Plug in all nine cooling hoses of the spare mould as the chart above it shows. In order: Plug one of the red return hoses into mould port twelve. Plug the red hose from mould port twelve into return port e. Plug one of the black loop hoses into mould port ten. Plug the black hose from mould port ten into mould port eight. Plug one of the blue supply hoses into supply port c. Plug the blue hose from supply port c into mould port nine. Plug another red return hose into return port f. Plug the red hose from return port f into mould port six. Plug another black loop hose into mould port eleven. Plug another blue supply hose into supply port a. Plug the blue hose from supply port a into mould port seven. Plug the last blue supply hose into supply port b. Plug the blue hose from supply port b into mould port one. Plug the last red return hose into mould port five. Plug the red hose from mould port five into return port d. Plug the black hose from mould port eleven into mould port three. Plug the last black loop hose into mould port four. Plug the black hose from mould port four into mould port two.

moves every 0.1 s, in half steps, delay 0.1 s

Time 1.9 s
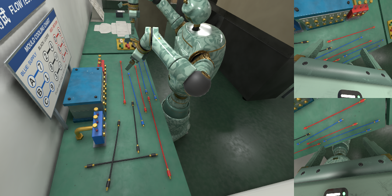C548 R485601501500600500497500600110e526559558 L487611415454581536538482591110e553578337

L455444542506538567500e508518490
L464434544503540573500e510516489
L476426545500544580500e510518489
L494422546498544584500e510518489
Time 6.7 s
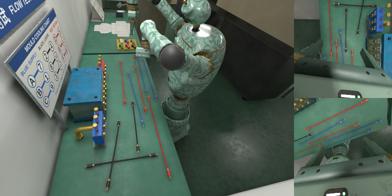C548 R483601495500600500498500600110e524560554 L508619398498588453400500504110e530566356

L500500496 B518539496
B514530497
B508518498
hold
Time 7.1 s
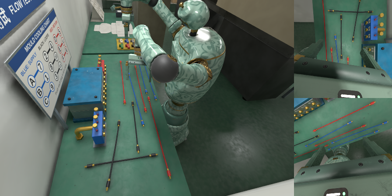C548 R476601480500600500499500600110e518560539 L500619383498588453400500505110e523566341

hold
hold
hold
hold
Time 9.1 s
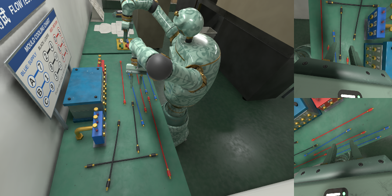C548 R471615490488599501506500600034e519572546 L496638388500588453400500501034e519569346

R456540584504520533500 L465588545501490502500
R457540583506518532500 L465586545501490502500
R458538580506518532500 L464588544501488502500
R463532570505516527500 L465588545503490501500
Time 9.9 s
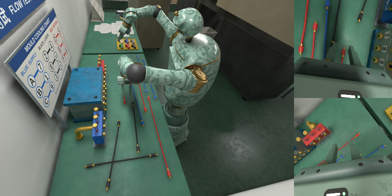C548 R457629518455588513527500596034e529585564 L481675407508588453401501485034e498595369

L477554528501494502500
L486528516
hold
L500500500
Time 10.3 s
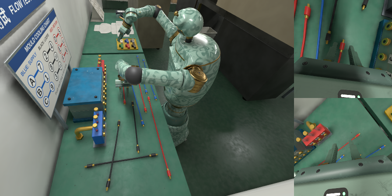C548 R457629518455588513527500596034e529585564 L477685412509588453402500481034e496604377

hold
L500502500
L500520500
L499540498
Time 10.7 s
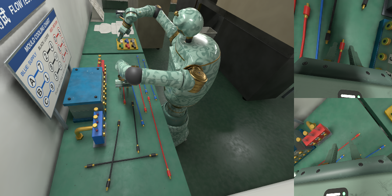C548 R457629518455588513527500596034e529585564 L477686412509588454402500481034e496605377

L499548498
L499542498503500501500e499536498
L500536500e499534498
L502530499
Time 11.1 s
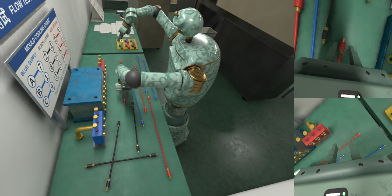C548 R457629518455588513527500596034e529585564 L477695411509589454402500481034e496611378

L500518500
hold
hold
L503500501500500500466
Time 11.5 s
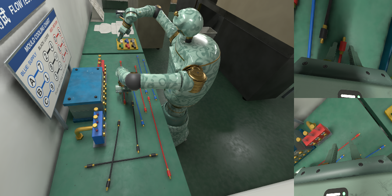C548 R457628518455588513527500596034e529585564 L476698411509589455402500481034e496615378

hold
hold
hold
hold
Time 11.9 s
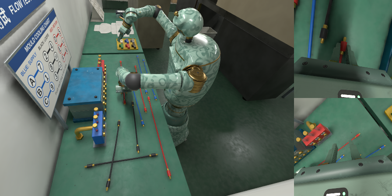C548 R457629518455588513527500596034e529585564 L477698412509589455402500481017e496615378

hold
L502480499500510500500
L502460499500522500500
L500442500500530500500
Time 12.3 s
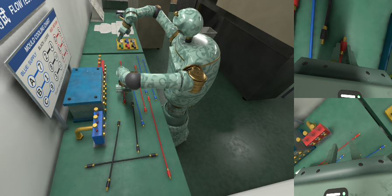C548 R457629518455588513527500596034e529586564 L477696411507589454401500486017e496614378

L500432500498536501500
L500428504498540501500
L502430511499540498500
L500432519499540498500
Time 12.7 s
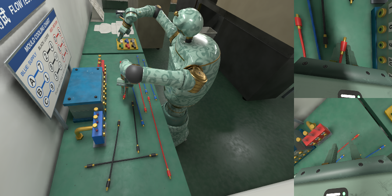C548 R457629518455588513527500596034e529585564 L477682412493589454401499513017e496601376

L497436525500540500500
L493446535500540500500
L487458543500540500500
L480476548500540500500
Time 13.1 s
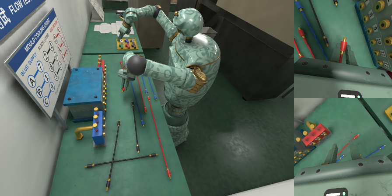C548 R457629518455588513527500596034e529585564 L475670418481589458409500541017e499590377

L475488551500540500500
L471498556500540500500
L467506561500540500500
L465512562501540502500
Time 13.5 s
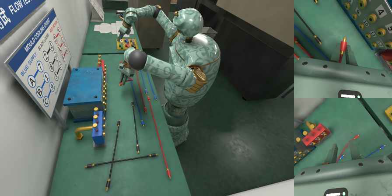C548 R457629518455588513527500596034e529585564 L470668430470589465425501566017e499588384

L466516559503540501500
L466522554503542501500e494530520
L466530547500542500500
L468540536501540502500
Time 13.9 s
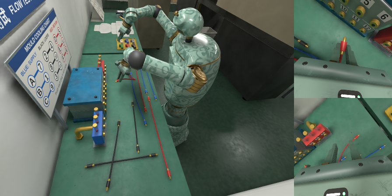C548 R457628518455588513527500596034e529585564 L462672442461589475447501585017e498592391

L469550526503540501500
L472556515503538501500
L473554510502534499500
L473538505500524500500
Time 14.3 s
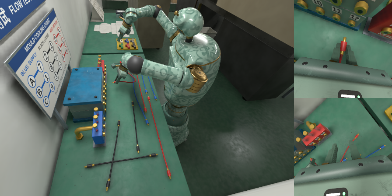C548 R457629518455588513527500596034e529585564 L456682447456589487473501596017e497600392

L471520499501512502500
L481508495
L493502497
L500498500500500500500
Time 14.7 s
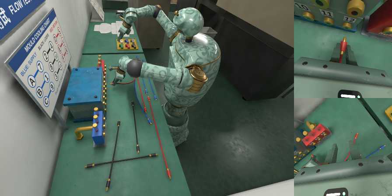C548 R457629518455588513527500596034e529585564 L451687447455589491481500598017e496604391

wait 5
L502498499
hold
hold
hold
L491500496
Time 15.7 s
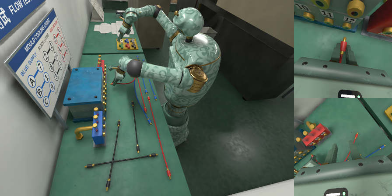C548 R457629518455588513527500596034e529585564 L451687447455589491481500598017e496604391

L480502494
L474502493
L477500493
L478498495
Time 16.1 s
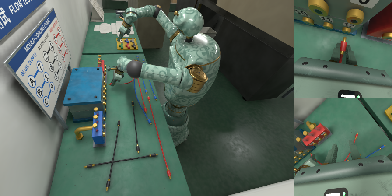C548 R457629518455588513527500596034e529585564 L447687446455589491481501598017e496606391

L479498497
L479498497
L478500495
L472500494501500502500
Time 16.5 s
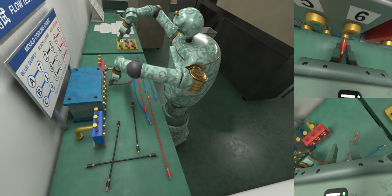C548 R457628518455588513527500596034e529585564 L444687445455589491481501598017e496607391

L470500493
hold
hold
L486500497
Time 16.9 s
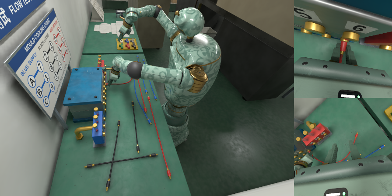C548 R458628518455588513527500596034e529585564 L442687445457590491481500598017e496608391

L492500498
L499500498
L504500500
L506500501501502502500
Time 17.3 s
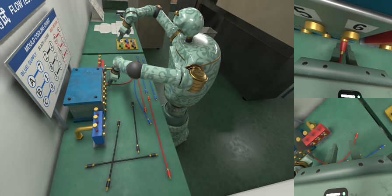C548 R457629518455588513527500596034e529585564 L442687445455589491481500598017e496607391

hold
hold
hold
L504500500500500500514
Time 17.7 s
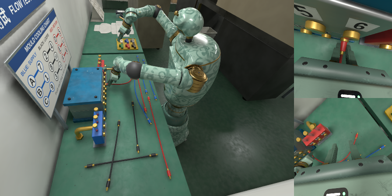C548 R457629518455588513527500596034e529585564 L442687445454589492482500598017e496607391

L503500501
L502500499
hold
L500498500
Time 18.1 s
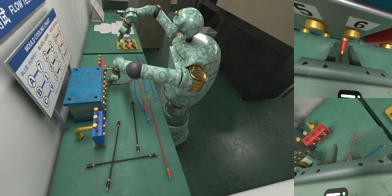C548 R457629518455588513527500596034e529585564 L442687445454589492482500598031e496607391

L503494501
L515474502
L528454499500498500503
L540440477500490500500
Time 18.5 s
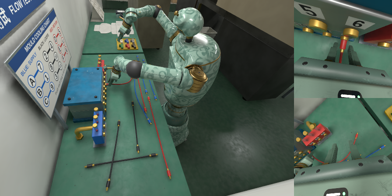C548 R457629518455588513527500596034e529585564 L444684445454589492482499598031e496605390

L548440452499482498500
L551446426499474498500
L551454412499470498500e512456432
L553460403499468498500e516460427
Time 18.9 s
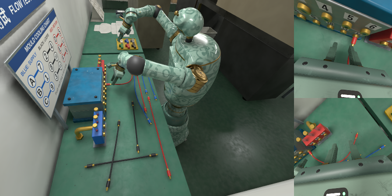C548 R457629518455588513527500596034e529585564 L453672434456589486468499595034e498594381

L552460402497466499500
L552458402497466499500
L552458402497466499500
L554460401499466498500
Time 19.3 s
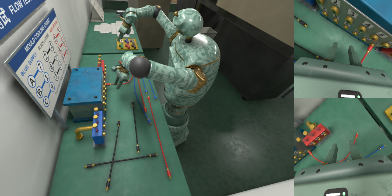C548 R457628518455588513527500596034e529586564 L464664414460589476447499585034e502585366

L554460401499466498500
L554460401497466499500
L551460405497468499500
L545466418497472499500
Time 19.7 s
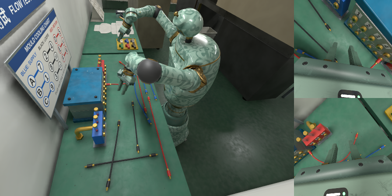C548 R457629518455588513527500596034e529586564 L475656394467588467429499570034e511578351

L535474436499476498500
L520486464499486498500
L508494486
hold
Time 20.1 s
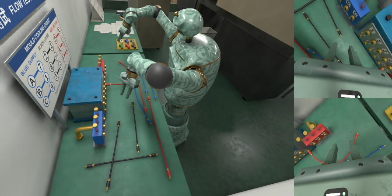C548 R457628517455588513527500596034e529586564 L481651383472589463420500560034e519575341

hold
B500501501
B500507511
B500516528
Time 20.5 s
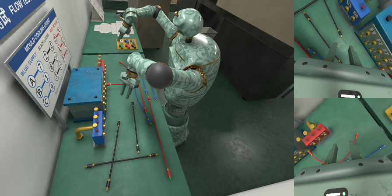C548 R457629517455588513527500596034e529586564 L481651382472588463420500560034e519574340

B500525544
B500530550
B500528546
B500520533
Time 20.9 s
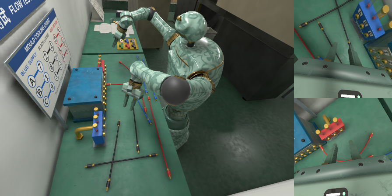C548 R449628488454588507515500599034e517586548 L490651358477589460413500550034e531574324

hold
hold
hold
hold
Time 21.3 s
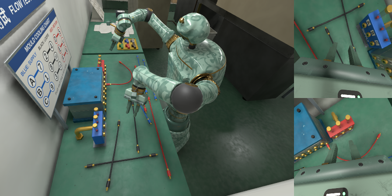C548 R448629481454588505511500599034e511586538 L493651351479588459411500546034e538574316

hold
hold
hold
hold
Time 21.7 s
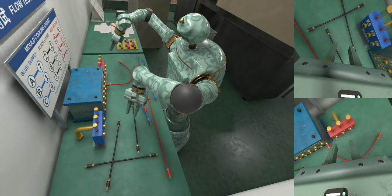C548 R448629480454588505511500599034e511586538 L493651351479589459411500546034e538574316

hold
R503514520500506500500
R504532545500512500500
R504552568500518500500
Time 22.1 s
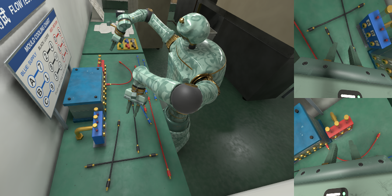C548 R448631483454588506514500599034e512586539 L493651351479589459411500546034e538574316

R503562581500524500500
R504566587500526500500
R504566587500526500500
R505566588500526500500
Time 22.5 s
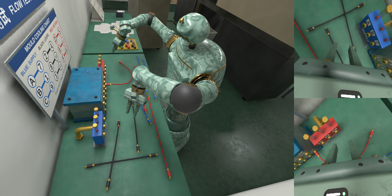C548 R449644499456589514530500595034e517594547 L493651351479589459411500546034e538574316

R504566587501526502500
R504568587501526502500
R505570584500526500500
R506572581500526500500
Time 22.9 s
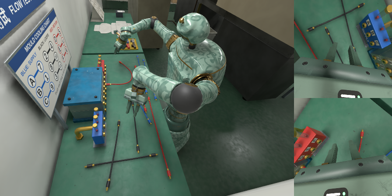C548 R450658518459588522547500588034e525603553 L493651351479589459411500546034e538574316

R504574578500526500500
R503580573501526502500
R502580564501524502500
R504572552500520500500
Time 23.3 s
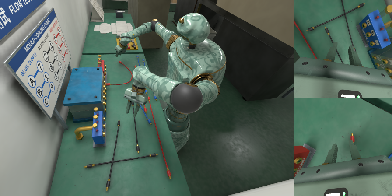C548 R451675534463588529563500578034e529609556 L493651351479589459411500546034e538574316

R504558537500516500500
R502532518
hold
R502500499500502500500
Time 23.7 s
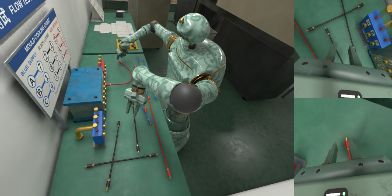C548 R451685540466588533570500572034e528611556 L493651351479589459411500546034e538574316

R502498499
R500498500500500500500
hold
R503502501
R507520503
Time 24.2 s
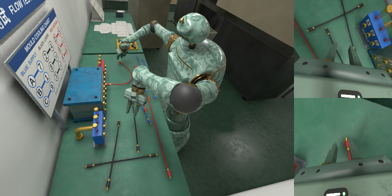C548 R451685540466588533570500571034e528611555 L493651351479589459411500546034e538574316

R511540507
R511546507e497502499
R508542505
R504536502
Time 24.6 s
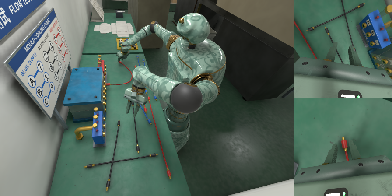C548 R453693542467588533570500571034e528612555 L493651351479588459411500546034e538574316

R503532501
R502518499
hold
hold
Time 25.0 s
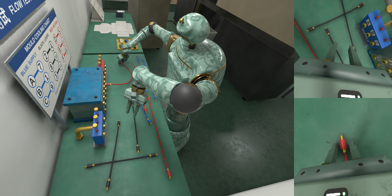C548 R453698542467588533570500571034e526613554 L493651351479589459411500546034e538574316

R500498500498500501466
hold
hold
hold
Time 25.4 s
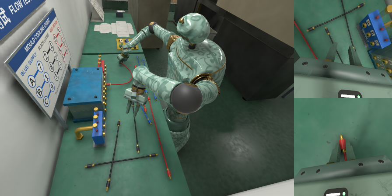C548 R453698542466588532570501571016e526613554 L493651351479589459411500546034e538574316

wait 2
R502472499500492500500
R502444499500482500500
R502424492500474500500
R503418479502470499500
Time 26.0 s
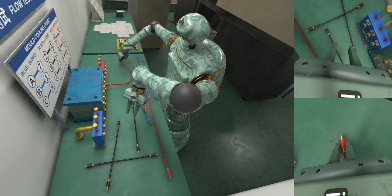C548 R453691541464588529564501577016e530613556 L493651351479589459411500546034e538574316

R506420454502466499500
R510428433500464500500
R512438413500464500500
R510450402500464500500
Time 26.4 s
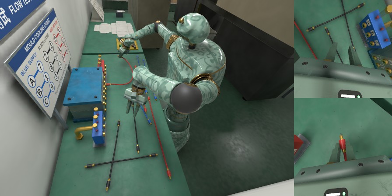C548 R455675531457588520543500590016e536612559 L493651351479589459411500546034e538574316

R502464393502462499500
R495476390500462500500
R485492389499462498500
R476506390499462498500
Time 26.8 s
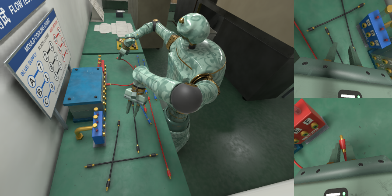C548 R454668509454588509517499598016e530609556 L493651351479588459411500546034e538574316

R471520396500464500500
R467528405498466501500
R467538424498468501500
R467542443498474501500
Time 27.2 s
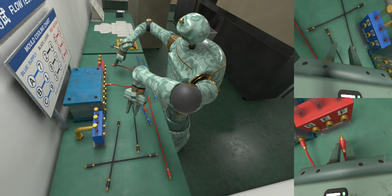C548 R448673488454589497492499600016e515607548 L493651351479588459411500546034e538574316

R468532463498484501500
R470516479498492501500
R480504491
hold
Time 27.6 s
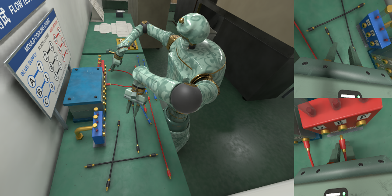C548 R441678481454588492481499598016e508609541 L493651351479588459411500546034e538574316

R500500500500500500500
hold
R501500502
R495498508
R490496514
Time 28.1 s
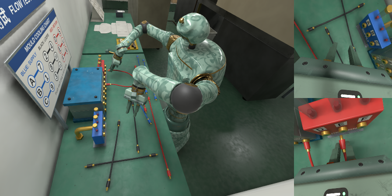C548 R441678481454588492481499598016e507609541 L493651351479589459411500546034e538574316

R485496509
R479498501e492492491
R478500495
R476498496500500500500
